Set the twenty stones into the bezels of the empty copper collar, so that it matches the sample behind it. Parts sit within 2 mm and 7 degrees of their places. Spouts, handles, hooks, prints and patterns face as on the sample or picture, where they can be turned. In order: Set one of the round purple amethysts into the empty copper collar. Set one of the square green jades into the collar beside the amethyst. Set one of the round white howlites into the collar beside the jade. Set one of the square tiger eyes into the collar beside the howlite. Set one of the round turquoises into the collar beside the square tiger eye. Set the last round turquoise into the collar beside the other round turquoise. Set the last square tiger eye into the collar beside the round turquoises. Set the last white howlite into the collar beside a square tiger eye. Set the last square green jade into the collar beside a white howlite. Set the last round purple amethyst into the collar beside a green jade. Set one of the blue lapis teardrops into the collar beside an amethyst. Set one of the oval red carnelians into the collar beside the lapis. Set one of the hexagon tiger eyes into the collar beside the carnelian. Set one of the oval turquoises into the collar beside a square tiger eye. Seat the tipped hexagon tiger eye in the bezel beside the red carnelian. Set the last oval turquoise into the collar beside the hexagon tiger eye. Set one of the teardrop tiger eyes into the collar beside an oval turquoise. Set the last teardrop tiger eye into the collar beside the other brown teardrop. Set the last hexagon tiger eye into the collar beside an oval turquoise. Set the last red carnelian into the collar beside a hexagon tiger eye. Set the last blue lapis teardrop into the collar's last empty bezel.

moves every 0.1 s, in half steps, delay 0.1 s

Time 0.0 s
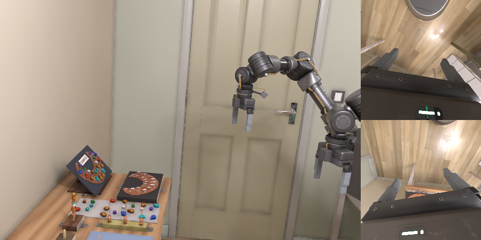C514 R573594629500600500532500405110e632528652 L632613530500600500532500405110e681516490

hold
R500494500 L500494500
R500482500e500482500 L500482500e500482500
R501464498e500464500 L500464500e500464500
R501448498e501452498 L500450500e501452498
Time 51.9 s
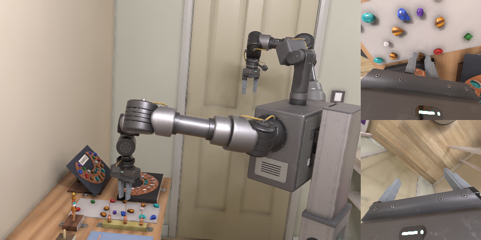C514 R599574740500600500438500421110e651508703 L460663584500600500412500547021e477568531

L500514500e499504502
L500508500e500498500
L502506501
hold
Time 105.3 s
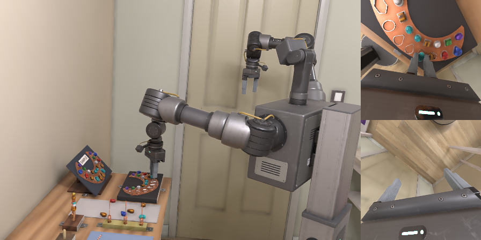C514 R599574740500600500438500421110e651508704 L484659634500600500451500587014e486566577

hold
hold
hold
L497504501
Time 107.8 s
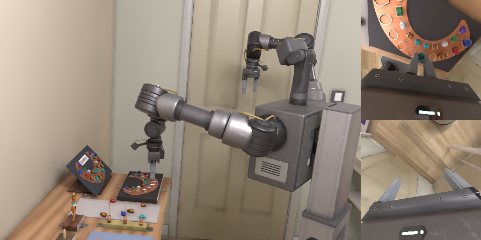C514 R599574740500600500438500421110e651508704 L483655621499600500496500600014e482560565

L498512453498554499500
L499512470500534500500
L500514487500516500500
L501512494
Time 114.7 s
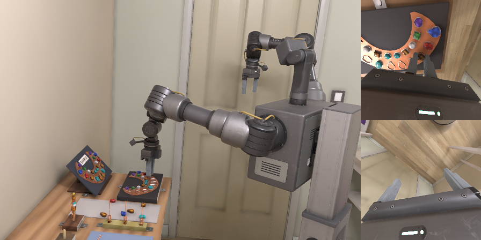C514 R599574740500600500438500421110e651508704 L480660641500600500535500594017e490565585

L500508500
L500506500
hold
hold
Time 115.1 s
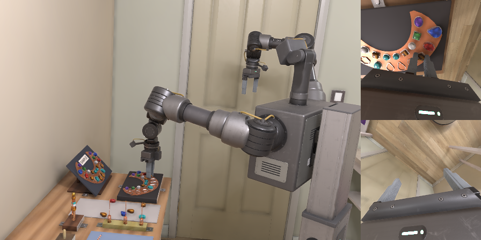C514 R600574740500600500438500421110e651508704 L480661641500600500535500594017e490566585

L500502500500502500510
L500502500500502500504
hold
L500496500
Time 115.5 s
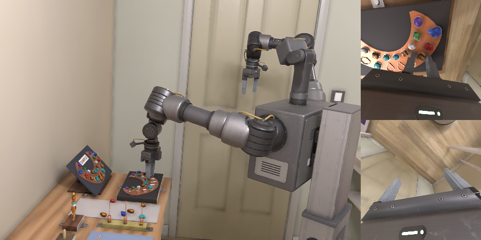C514 R599574740500600500438500421110e651508704 L480662641500600500535500594022e490566585

L500488500
L500476500
L500466482500496500503
L500460453502492501500
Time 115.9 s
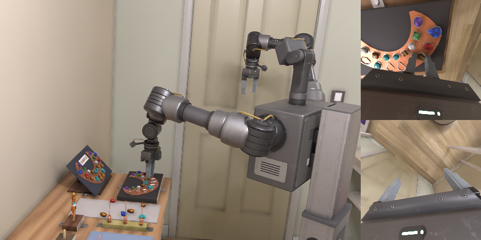C514 R599575740500600500438500421110e651508703 L480661641500600500535500594021e490566585

L504476418500488500500
L501492392500482500500e462480399
L498498375498478499500
L500498371498478499500
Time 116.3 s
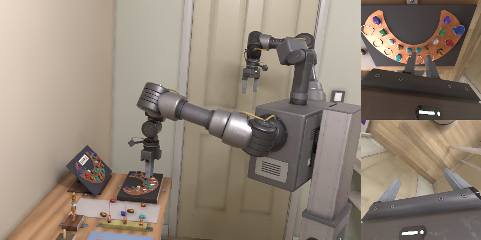C514 R599574740500600500438500421110e651508704 L480656624499600500525500597025e484560571

L503498370500480500500
L504498371500480500500
L503500370498478499500
L502500368499478497500e501500374
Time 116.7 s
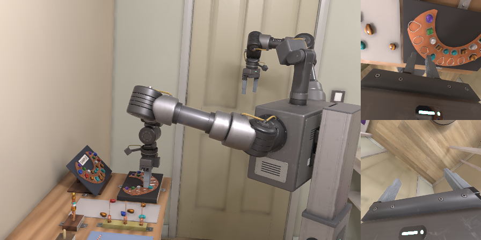C514 R599574740500600500438500421110e651508704 L480655598499600500511500599025e479559546

L500502371500478500500
L503506370500478500500
L503512379498480499500
L502520394498482499500
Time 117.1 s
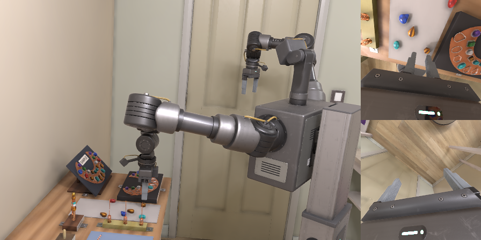C514 R599574740500600500438500421110e651508704 L480656572499600501496499600025e480561520

L501526420498486499500
L501528447
L500524471500496500500
hold
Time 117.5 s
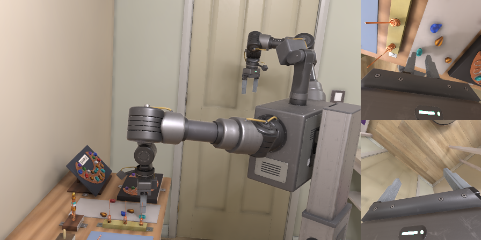C514 R599574740500600500438500421110e651508704 L481661557500600500488500599025e484566503

hold
L500500500
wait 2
L500510500
L500518500500502500500
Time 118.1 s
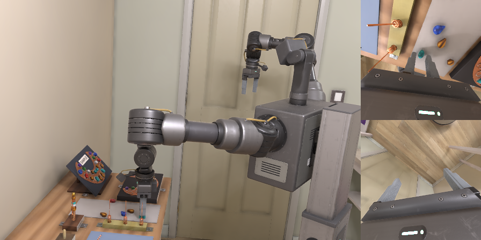C514 R599574740500600500438500421110e651508704 L481662557500600500487500599025e484567502

L500520500
L499514502e497516505
L499510502e498514504
Le500512500
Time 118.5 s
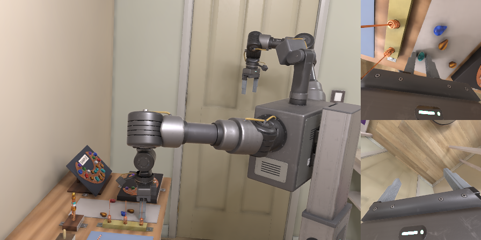C514 R599574740500600500438500421110e651508704 L480666557500600500488500599025e484569503

L500502500500500500500
hold
hold
L501500498500500500475
hold
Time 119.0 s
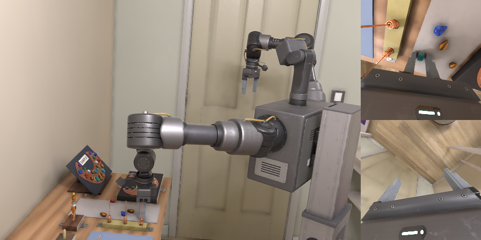C514 R599574740500600500438500421110e650508703 L480666557500600500488500599025e484571503

hold
hold
hold
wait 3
L500482500
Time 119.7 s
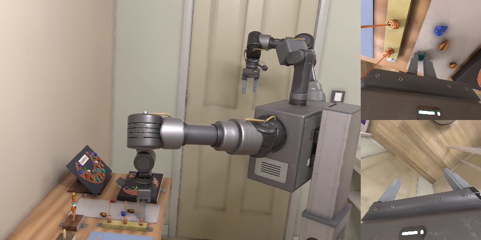C514 R599574740500600500438500421110e650508703 L480666557500600500488500599014e484571502

L502464505
L502452528500496500500
L503450557500492500500
L504460589498486499500
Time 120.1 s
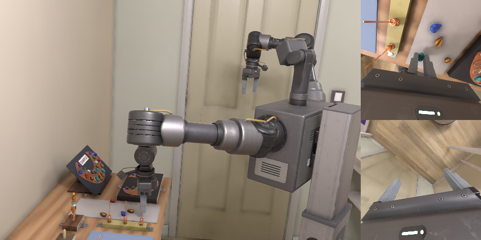C514 R599574740500600500438500421110e650508703 L481660560500600500486499599014e484568503

L505474609498484499500e473468611
L504486620500482500500e477474622
L504492620500482500500e484484621
L508498617502482501500e491494616
